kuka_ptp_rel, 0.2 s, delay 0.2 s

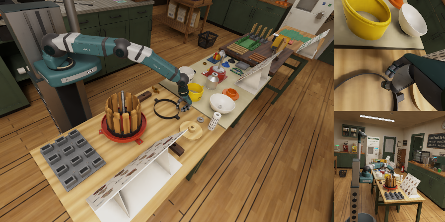R joints -37 77 40 46 -3, 610 438 805, -26 -24 -93, 71 60 -35, 21, tips 15 29 125, 21 64 125, 4 65 125. Torso joints 649. Base. Camera 989 -294 1585, -38 59 -71, 75 65 13

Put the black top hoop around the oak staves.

PTP_REL {A1 0.04, A2 -0.11, A3 0.33, A4 -0.22, A5 -0.04}
GRIP(13.8)
SET_thumb({thumb_x 0.1, thumb_y 5.9, thumb_z -0.7})
SET_index({index_x 0.0, index_y -4.7, index_z -0.2})
SET_middle({middle_x -0.5, middle_y -4.5, middle_z 0.3})
